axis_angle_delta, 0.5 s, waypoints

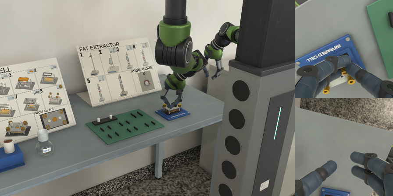R 389 -290 142, 0 0 -100, -95 -32 0, 20, tips 0 -19 146, 12 18 146, -12 18 146. L 341 -4 70, 20 -3 -98, 52 85 8, 0, tips 0 11 144, 12 1 145, -12 -10 147. Base. Camera -678 854 681, 75 -53 -40, -57 -82 2

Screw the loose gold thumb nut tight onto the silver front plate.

right position: 0.0 0.0 0.0; gripper: 2.0; thumb: 0.0 0.0 0.0; index: 0.0 0.1 0.0; middle: 0.0 0.0 0.0
left position: -3.2 0.9 0.1; rotation: -0.15 0.52 0.84 58.7; thumb: 0.0 -0.6 -0.2; index: 0.0 0.3 -0.1; middle: 0.0 0.8 -0.3
base: 0.0 0.0 0.0
